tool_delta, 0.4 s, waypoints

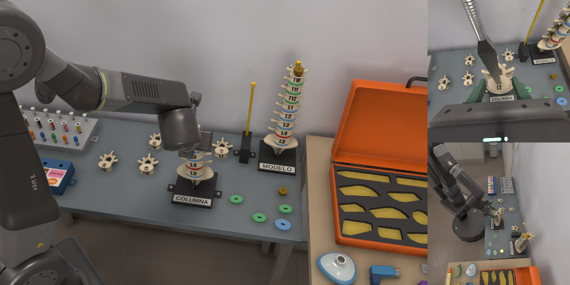R -28 689 653, 10 79 61, 99 0 -17, 58. Base. Camera 903, 2 72 69, 100 -3 0

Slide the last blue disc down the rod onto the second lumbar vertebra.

R471508468500499500500 B500500500
